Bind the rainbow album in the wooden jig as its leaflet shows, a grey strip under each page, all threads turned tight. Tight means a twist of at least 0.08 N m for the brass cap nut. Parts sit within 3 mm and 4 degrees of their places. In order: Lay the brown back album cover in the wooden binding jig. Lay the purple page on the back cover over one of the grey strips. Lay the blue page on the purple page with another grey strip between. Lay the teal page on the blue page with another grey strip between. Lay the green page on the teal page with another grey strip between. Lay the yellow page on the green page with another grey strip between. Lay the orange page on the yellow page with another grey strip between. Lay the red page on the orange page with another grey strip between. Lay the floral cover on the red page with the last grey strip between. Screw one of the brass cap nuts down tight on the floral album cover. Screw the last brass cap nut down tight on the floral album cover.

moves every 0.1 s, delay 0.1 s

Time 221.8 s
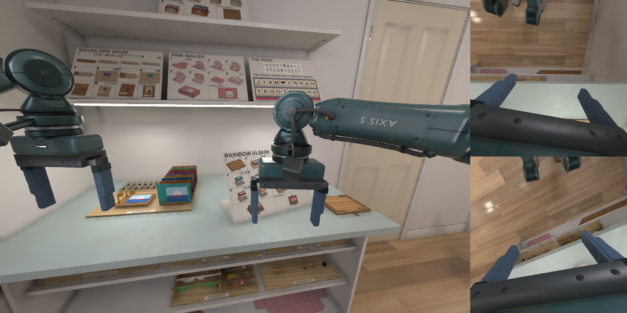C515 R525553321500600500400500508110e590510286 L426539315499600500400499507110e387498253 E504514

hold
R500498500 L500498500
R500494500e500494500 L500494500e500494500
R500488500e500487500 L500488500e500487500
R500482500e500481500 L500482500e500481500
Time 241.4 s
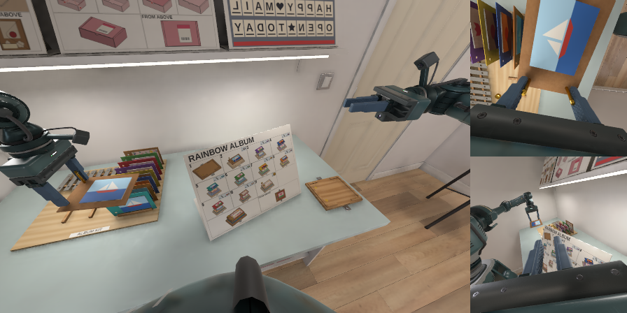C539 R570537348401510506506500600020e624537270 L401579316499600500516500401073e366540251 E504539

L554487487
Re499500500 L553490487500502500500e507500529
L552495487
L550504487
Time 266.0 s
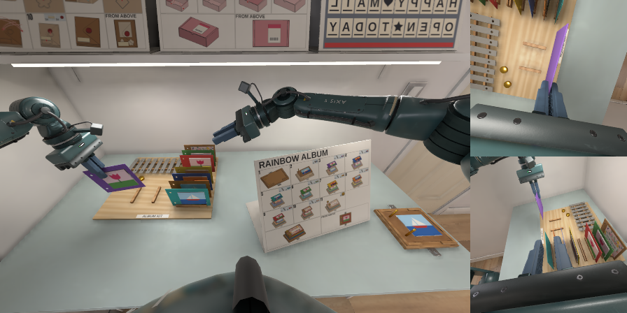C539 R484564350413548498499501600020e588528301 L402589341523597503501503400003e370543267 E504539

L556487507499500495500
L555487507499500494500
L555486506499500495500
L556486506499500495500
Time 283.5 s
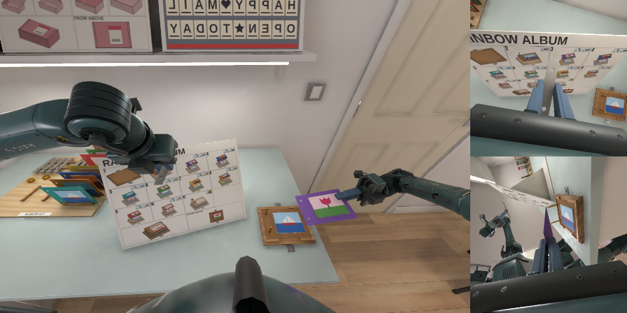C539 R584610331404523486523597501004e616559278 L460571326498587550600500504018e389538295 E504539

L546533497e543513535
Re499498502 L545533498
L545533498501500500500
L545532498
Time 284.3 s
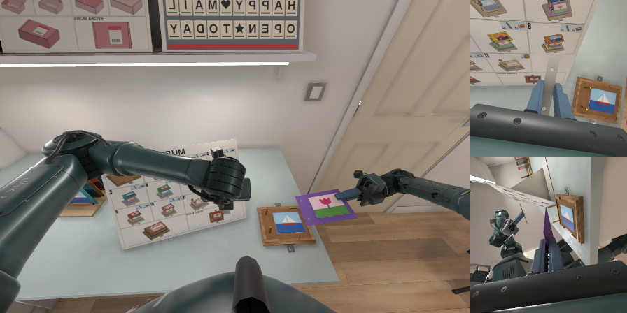C539 R584611331404523486523597501004e615559279 L499600324498587550600500504018e429553314 E504539

L545533498
L544533498
L540529498
L531522499
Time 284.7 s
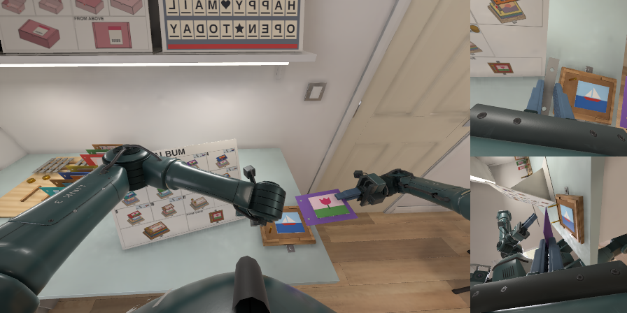C539 R584611331404523486523597501004e615559279 L518614323497587550600501504018e448561313 E504539

L520515500
L510508500
hold
hold
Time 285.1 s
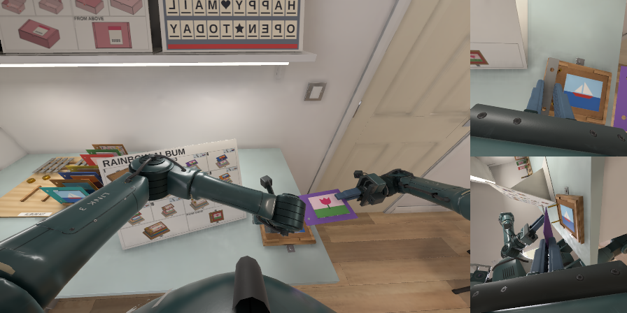C539 R584611331404523486523597501004e615559279 L526619323498587550600500504018e454564312 E504539

hold
hold
L503502502
L506504503
L509506504
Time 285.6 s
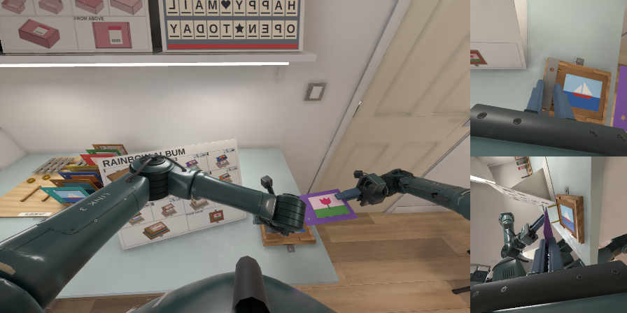C539 R584611331404523486523597501004e615559279 L526620323498587550600500504018e455564312 E504539

L510507505
L508509504
L504510501
L501513500
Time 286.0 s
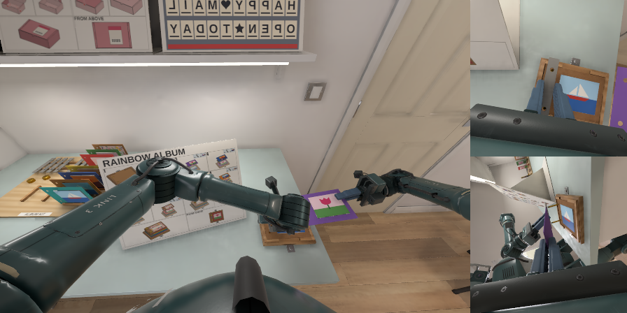C539 R584611331404523486523597501004e615559279 L530623325498587550600500504018e457566311 E504539

L500516500
L500519500
L500518500
L500512500
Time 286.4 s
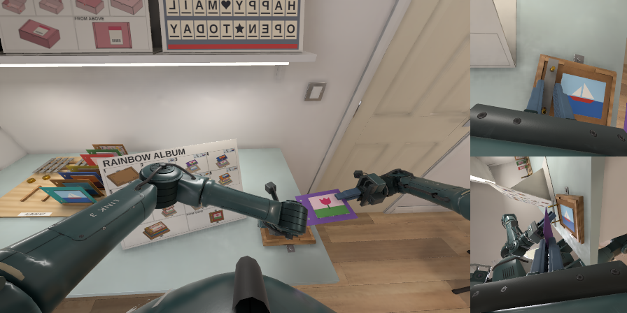C539 R584611331404523486523597501004e615559279 L530629325498587550600500504018e458568310 E504539

L500507500
hold
hold
hold
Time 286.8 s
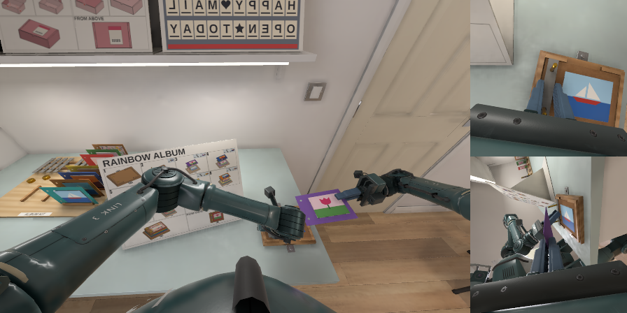C539 R584611331404523486523597501004e615559279 L530633325498587550600500504018e458570309 E504539

L500500500500500500510
L500500500500500500506
hold
hold
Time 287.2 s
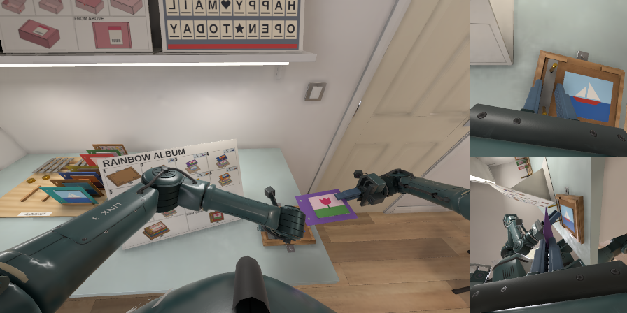C539 R584611331404523486523597501004e615559279 L530633325498587550600500504024e458570309 E504539

L500495500
L500488500
R495500500 L499478498
R485501499 L498468495e498483507
R472503498 L497466486
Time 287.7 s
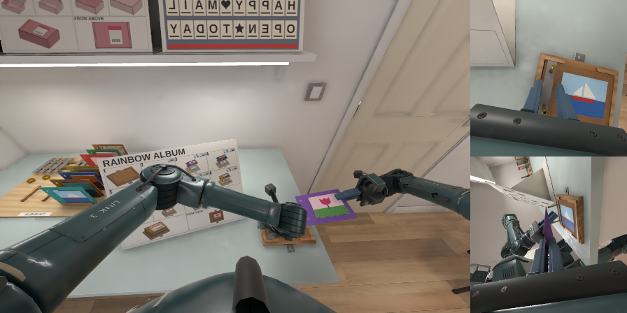C539 R583611331404523486523597501004e616558278 L530626324498587550600500504024e457566311 E504539

R459504496 L495471475
R456504496500499500500 L494479470e503491502
R463503497 L495485472e505486503
R476503498 L496491480e506487502
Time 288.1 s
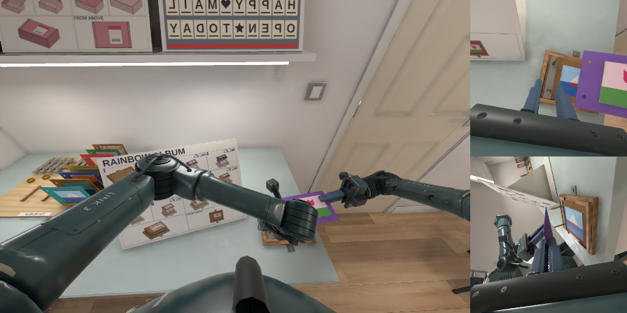C539 R566612329404523485523597501004e618556277 L528615314499587550600500504024e458560312 E504539

R489502499 L498496489
R496501500 L499499495
L500500499500501500500
R500500500499500500500
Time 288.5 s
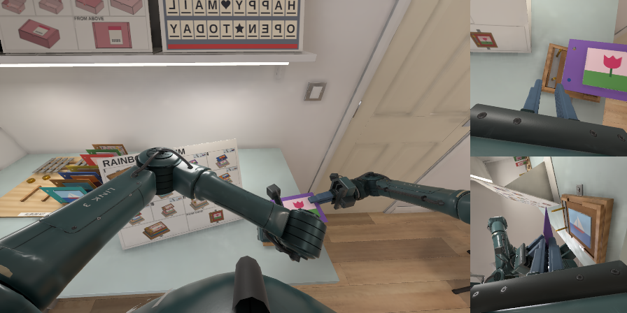C539 R562613329404523485523597501004e617556277 L527613309498587550600500504024e459559312 E504539

L500500501500500500500
L500500500
R498501500
R495502500
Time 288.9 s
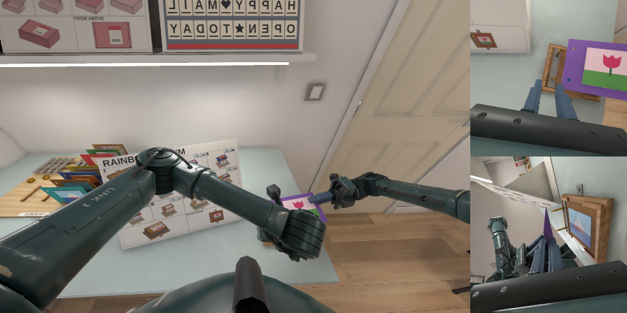C539 R562613329404523485523597500004e617556277 L527613309499587550600500503024e459559312 E504539

R490505499
R486508499
R487509499
R492509500
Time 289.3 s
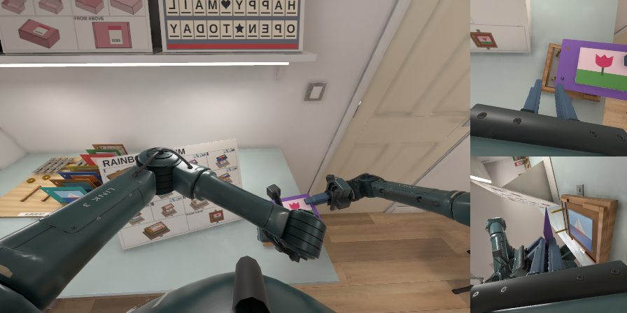C539 R558615329404522485523597500004e616558278 L527613309499587550600500503024e459559312 E504539

R496510500
R499513500
R500518500
R500519501
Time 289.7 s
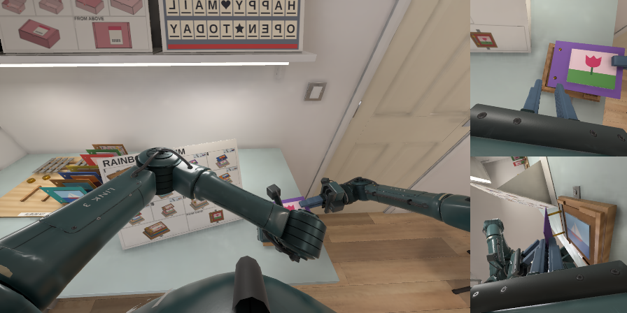C539 R555620329404522485522598500004e614562279 L527613309499587550600500503024e459559312 E504539

R500517500501500499500e492507507
R500512500e494504505
R500507500
hold
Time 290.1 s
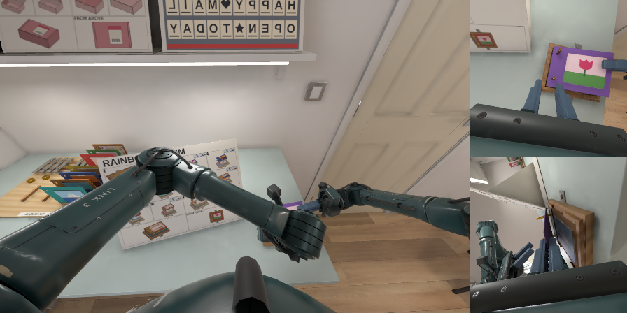C539 R555627329404523485523597501004e611565281 L527613309499587550600500503024e459559312 E504539

hold
hold
R500499500500500500535
hold
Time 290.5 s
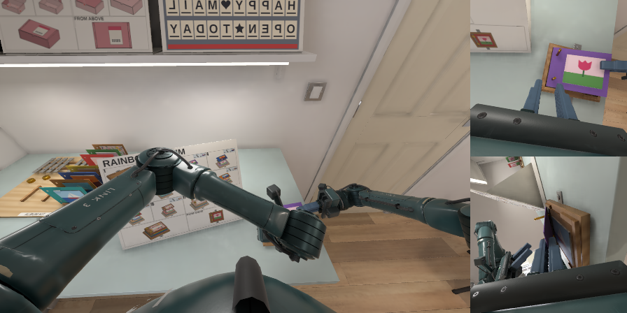C539 R555627329404523485523597501004e611565281 L527613309499587550600500503024e459559312 E504539

hold
hold
hold
hold
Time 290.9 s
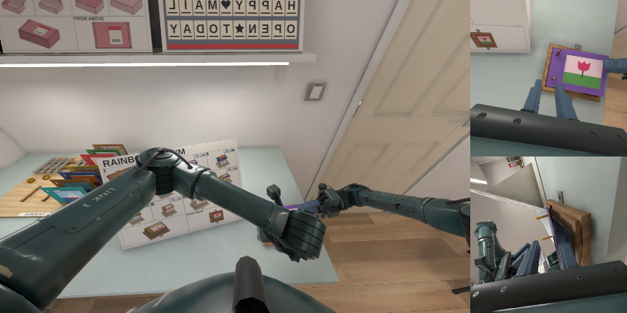C539 R555627329404523485523597501036e611565281 L527613309499587550600500503024e459559312 E504539

R503500501 L496497501499502501500
R507500501 L490491502499505501500
R513500502 L481482504498509502492
R519500503 L471473505496514504500
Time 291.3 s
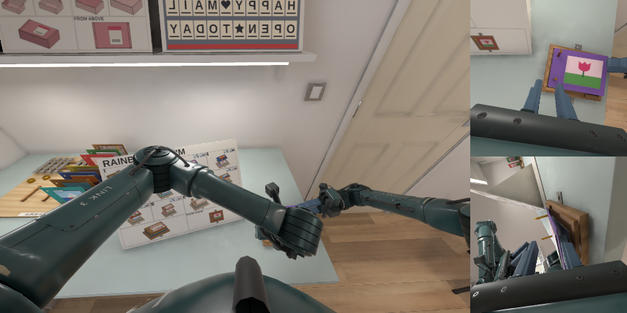C539 R557627329404523485523597501039e611565281 L524610310500587549600501498023e454556314 E504539

R522499504 L464467507495517505500
R522497503 L462465507494518506500
R516491502 L462465506494518506500
R509484500 L462465506494518505500
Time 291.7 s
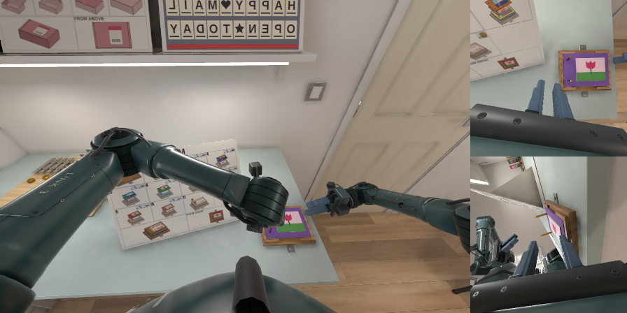C539 R566626330404523485523597501039e611566281 L509596313505591542596507473016e433545316 E504539

R498478497503499500500 L461465506494518505500
R486474493508497500500 L461464506495519506500
R475471488512495500481 L464467506495518505500
R466469484515494500500e518474485 L468471505495515505500
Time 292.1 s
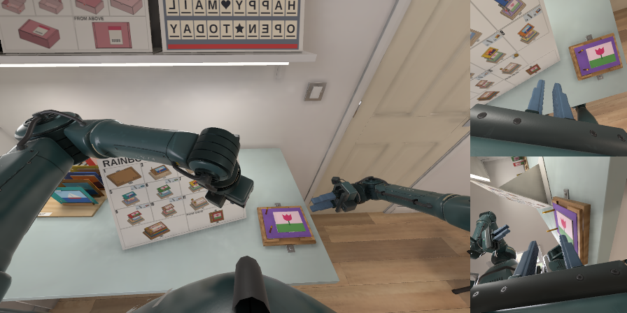C539 R564617329404524484523597509039e618557276 L493581315508594534584512448016e412537310 E504539

R460469481518494500500e516475485 L475478504496511504500
R458469480519494500500 L485486503498507502500
R458469481518493500500 L492493502499504501500
R458469481518493500500
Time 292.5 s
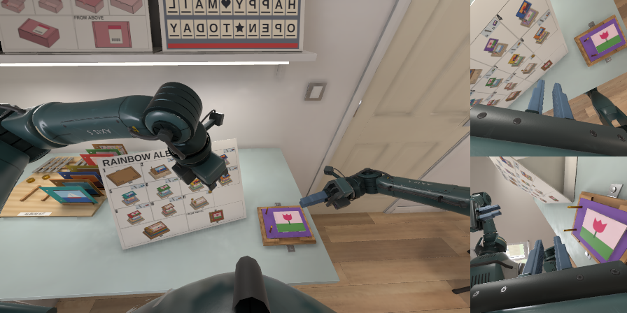C539 R547603321406529482521591535020e623548271 L484573317509595529575512436016e404534306 E504539

R458469481518493500500
R458469481518493500500
R461471482517494500500
R466475484515495501500e498490504 L500500500
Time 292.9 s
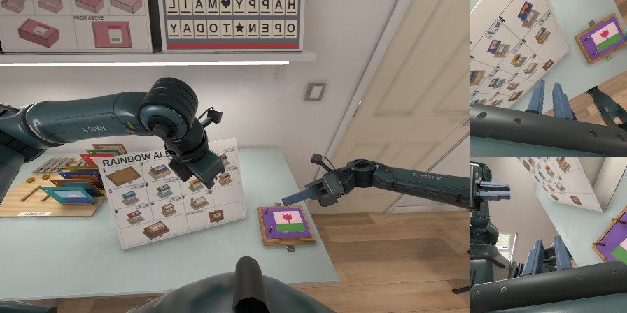C539 R528590313408534481516578560020e624543270 L483572317509595528575513435016e404534306 E504539

R475481489511496501500e497490506
R485489493506497500500
R493495497503499500500
hold
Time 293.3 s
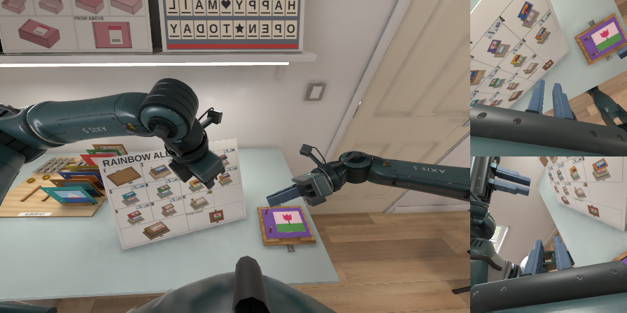C539 R519583308409537481513569571020e623541271 L483573317509595529575513435016e404534306 E504539

hold
hold
B500501500
B500503500
B499506499
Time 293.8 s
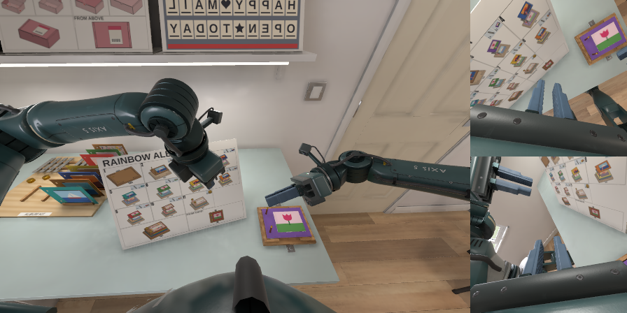C539 R519583308409536482513568572020e623541271 L483573317508595529575513435016e404534306 E504539

B499509499
B499512499
B499514498
B498517497
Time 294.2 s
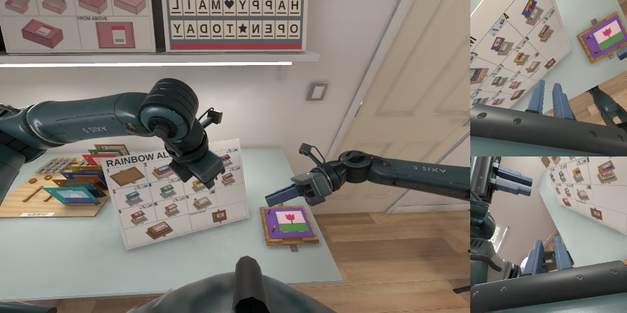C539 R519583309409536482513568572020e623541271 L483572317508595529575513435016e404534306 E504539

B498520497
B498523498
R499500500 B498526497
B498528497
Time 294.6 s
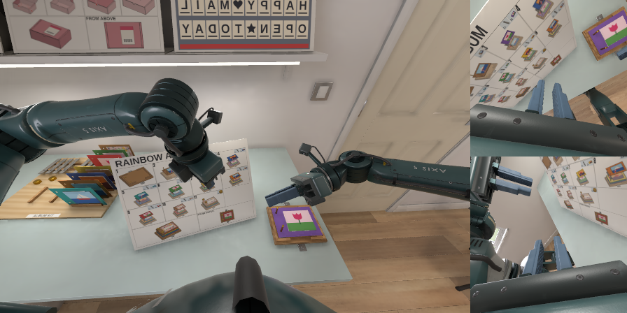C539 R519583308409536482513568572020e621541271 L483573317508595529575513435016e403534306 E504539

B497530496
B497532496
B497533496
B497535496
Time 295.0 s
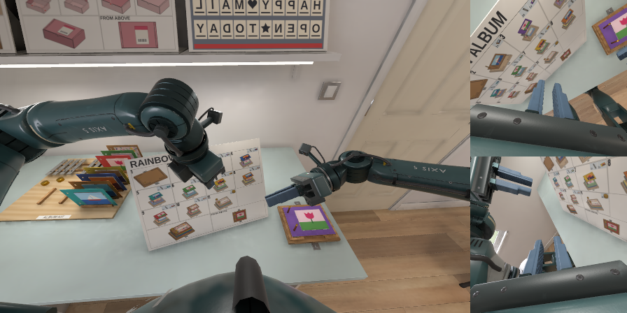C539 R519583308409536482513568572020e623541271 L483573317508595529575513435016e404534306 E504539

B496536496
B496538495
B497539495
B497540495
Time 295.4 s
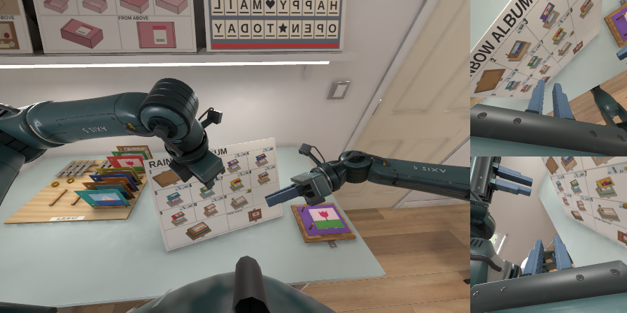C539 R519583308409536482513568572020e621541271 L483572317508595529575513435016e402534306 E504539

B496540495
B496540495
B496540495
B497540495
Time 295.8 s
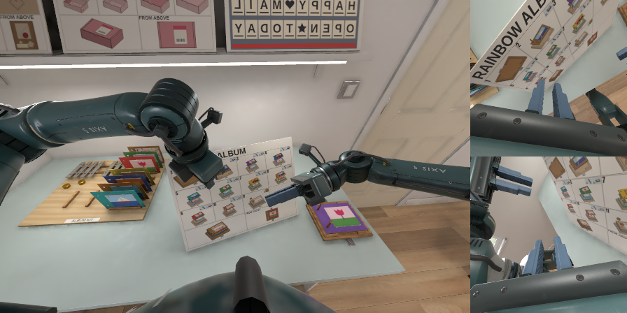C539 R519583309409536482513568572020e621541271 L483572317508595529575513435016e402534306 E504539

B497540495
B497540495
B496539495
B496537496
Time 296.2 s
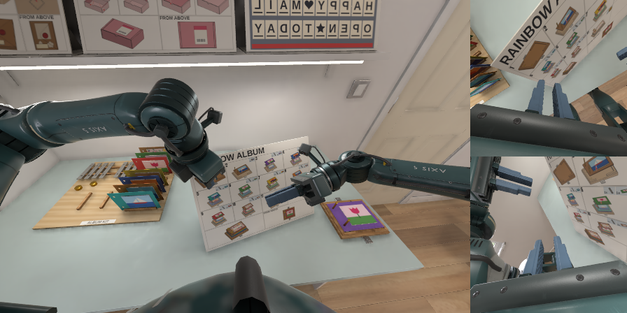C539 R519583308409536482513568572020e623541271 L483573317508595529575513435016e404534306 E504539

B497536496
B497535496
B497533496
B497531496
